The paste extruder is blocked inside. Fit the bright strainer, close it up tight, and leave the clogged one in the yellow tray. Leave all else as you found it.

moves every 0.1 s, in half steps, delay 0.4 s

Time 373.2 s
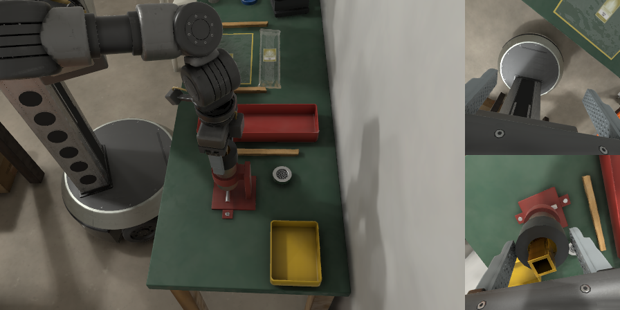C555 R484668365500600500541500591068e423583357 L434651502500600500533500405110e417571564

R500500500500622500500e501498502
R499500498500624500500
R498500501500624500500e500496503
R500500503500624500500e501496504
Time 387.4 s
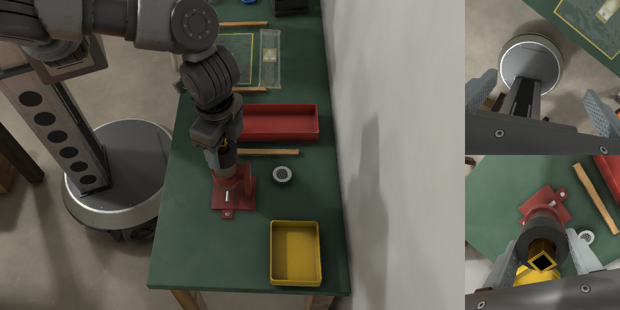C555 R484666365500600500528500596058e423574365 L434651503500600500533500405110e417571564

R500500500500376500500
R500500500501376502500e499506493
R500500500501376502500
R501498502500386500500
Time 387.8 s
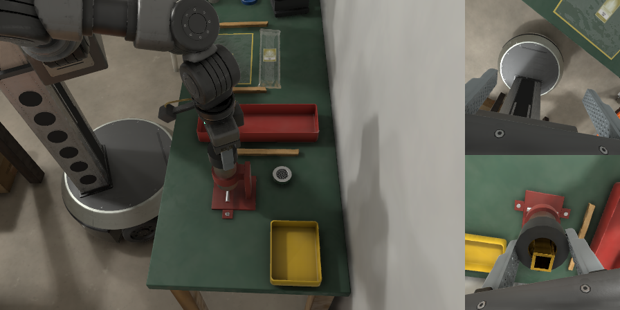C555 R484666365500600500448500585058e423574365 L434651503500600500533500405110e417571564

R500500500500422500500
hold
R500500500
hold
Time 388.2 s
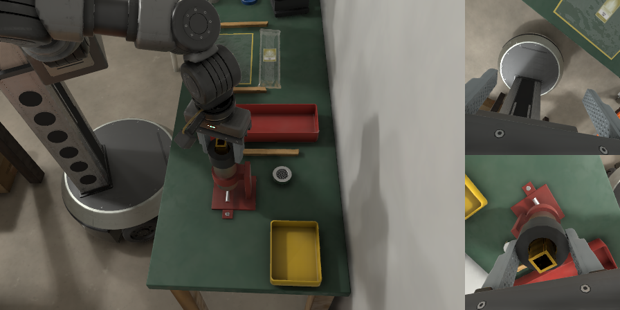C555 R484666365500600500402500520058e423574366 L434651503500600500533500405110e417571564

hold
R500500500500500500510
R500500500500500500508
hold
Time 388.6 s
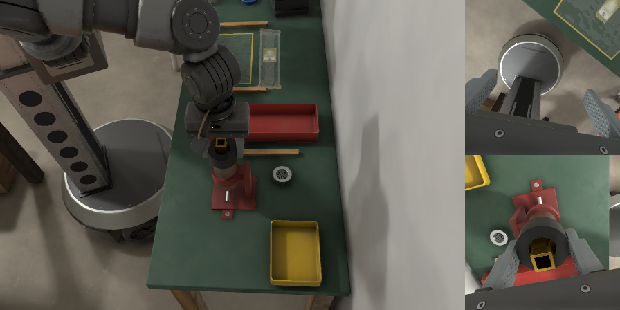C555 R484666365500600500400500505058e423573366 L434651503500600500533500405110e417571564

hold
hold
hold
R498492501e495504494
R498478501e490506490
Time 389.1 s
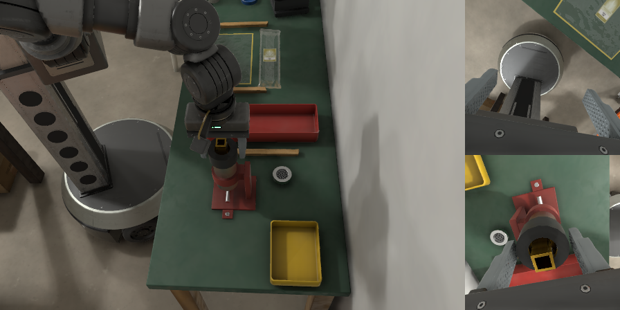C555 R484666365500600500400500505066e423573366 L434651503500600500533500405110e417571564

R500464500e488502494
R500458500
R500468500
R498482501500500500500
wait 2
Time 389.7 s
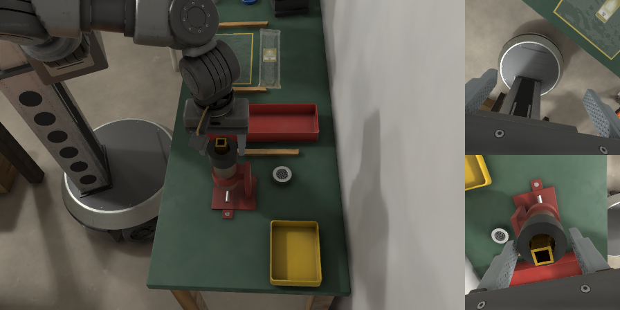C555 R484662365500600500400500505066e421573366 L434651503500600500533500405110e417571564

R500502500500500500460
R500500500500500500460
R501500502500500500460
R500500500500500500460
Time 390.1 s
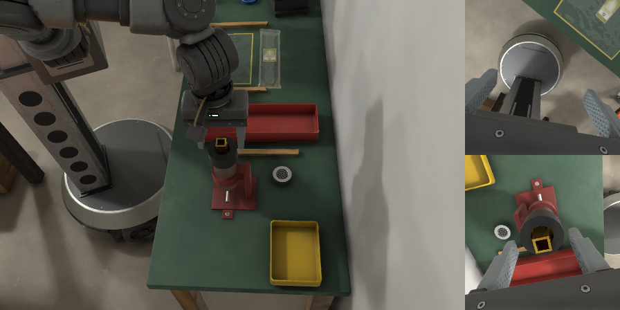C555 R484658365500600500400500505066e421572366 L434651503500600500533500405110e417571564

R500500500500500500460
R500500500500500500466
hold
hold
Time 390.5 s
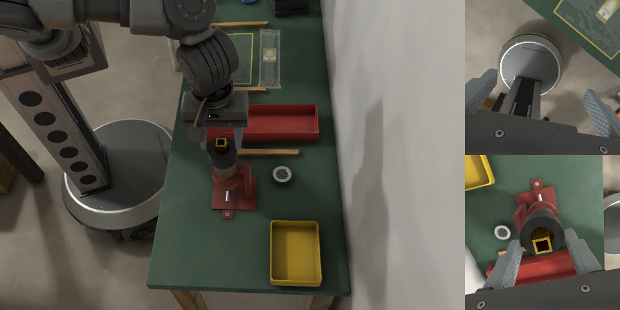C555 R484659365500600500400500505048e421572366 L434651503500600500533500405110e417571564

hold
hold
R498492501
R498484501e498500497
R500482500e498502494
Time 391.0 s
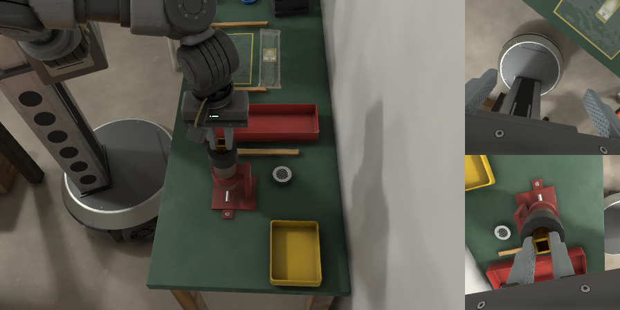C555 R484659365500600500400500505019e421572366 L434651503500600500533500405110e417571564

R500486500e499506493
R500488500e499502498
R500484500
R500476500
R499468498
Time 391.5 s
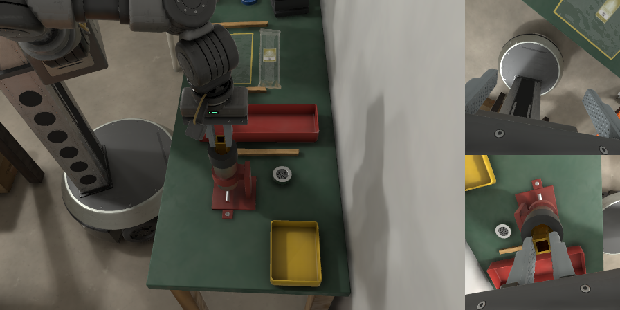C555 R484656365500600500400500505019e421572366 L434651503500600500533500405110e417570564

R502466483
R507470459
R512492430
R514516411
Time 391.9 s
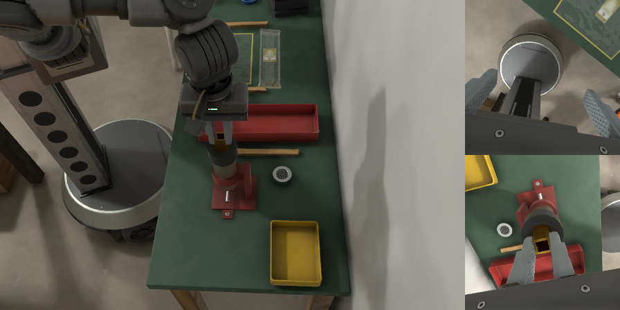C555 R484653365500600500400500505019e420572366 L434651503500600500533500405110e417571564

R515546405
R514566413
R511584429
R509596443
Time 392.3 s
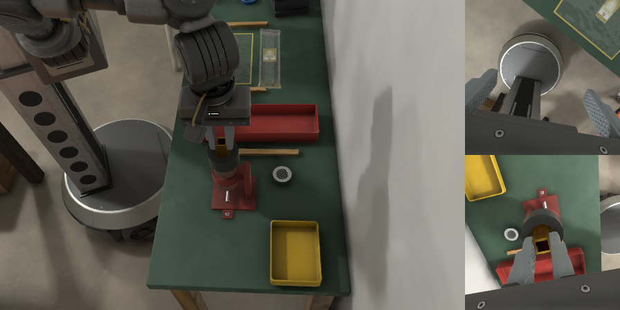C555 R485649356500600501400500505019e421570369 L434651503500600500533500405110e417571564

R506604455
R506608462
R507606467
R505598471
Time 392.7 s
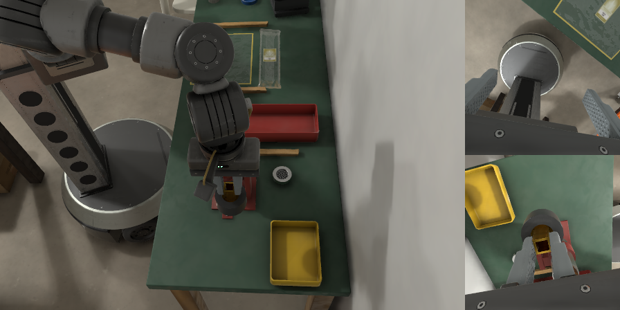C555 R488665339500600500400500505019e429580362 L434651503500600500533500405110e417571564

R503584480
R501566489
R500548497
R500536500500500500527
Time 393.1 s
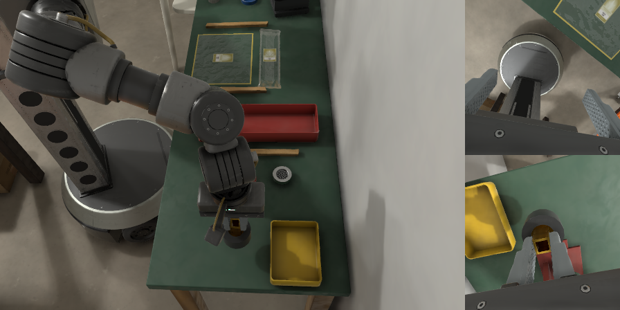C555 R489683332499600500400499505019e432590356 L434651503500600500533500405110e417571564

R500522503
hold
hold
hold
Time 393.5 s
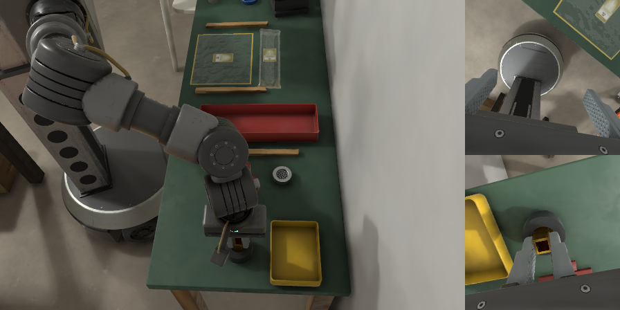C555 R489696330500600500400500505019e435599352 L434651503500600500533500405110e417571564

hold
hold
hold
R500482500500500500514
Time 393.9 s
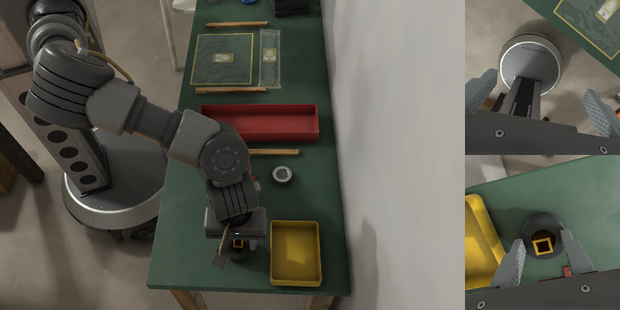C555 R489698330500600500400500505046e436600351 L434651503500600500533500405110e417571564

R500460503500502500500
R497428515499508498500
R493404533500516500500
R491388547500522500500
R491388557500526500500
R488398570500530500500
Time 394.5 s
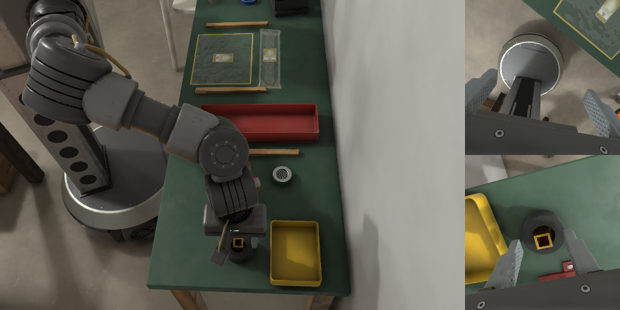C555 R489693330500600500400500506060e435598352 L434651502500600500533500405110e417571564

R486410584501532502500e466450524
R483432602501532502500
R482458607501530502500
R485490595501524502500
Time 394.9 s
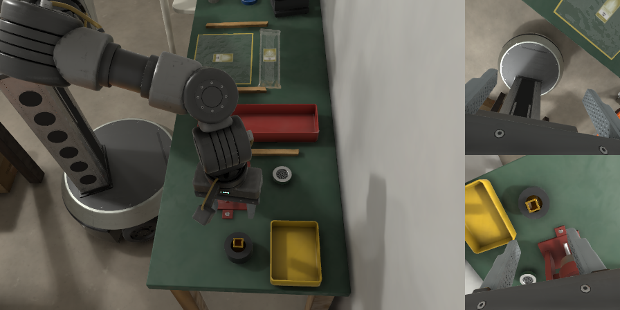C555 R488670341501600500403501523060e427583359 L434651503500600500533500405110e417571564

R488516570501516502500
R495536539501508502500
R499542516
R500528503
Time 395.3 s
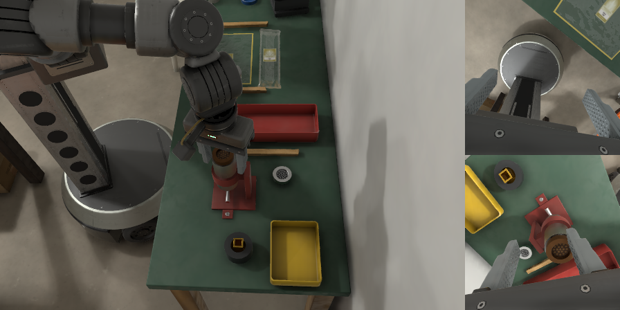C555 R484661360500600499409501542060e422577361 L434651503500600500533500405110e417570564

R498512501
hold
hold
hold
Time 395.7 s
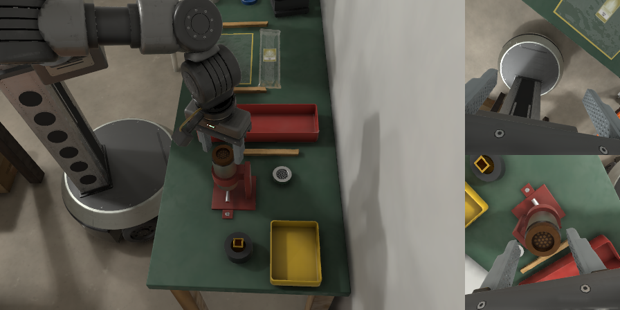C555 R484667365500600500411500545060e423581359 L434651502500600500533500405110e417570564

R500500500500500500468
R499502498
hold
hold
hold
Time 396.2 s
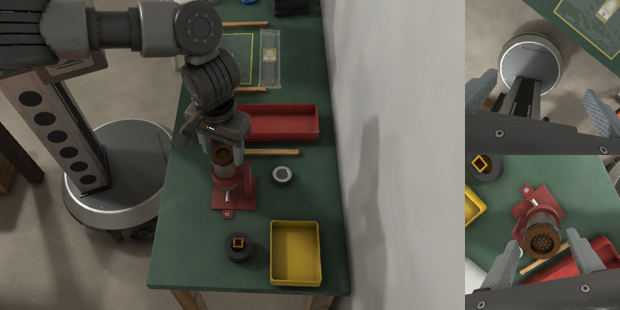C555 R484668365500600500411500545060e423581359 L434651503500600500533500405110e417570564

hold
R500494500
R500488500
R500476500
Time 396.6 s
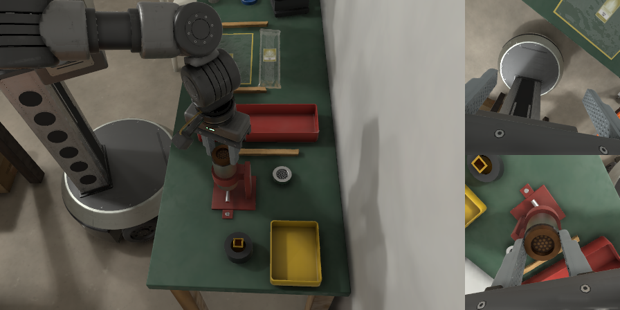C555 R483668365500600500411500545042e423581358 L434651503500600500533500405110e417570564

R502466499
R516464488
R532474473
R558498450
R576520431
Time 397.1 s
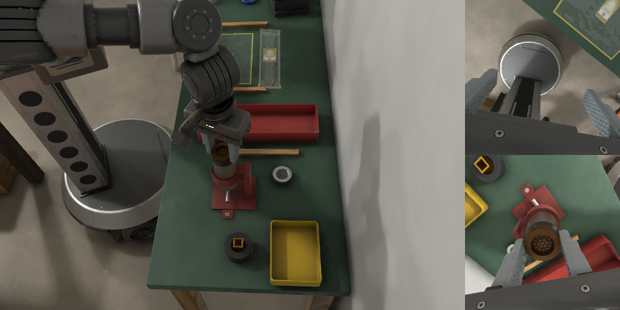C555 R484665365500600500411500545042e423580359 L434651503500600500533500405110e417570564

R582542424
R582554424
R581564428
R577568430
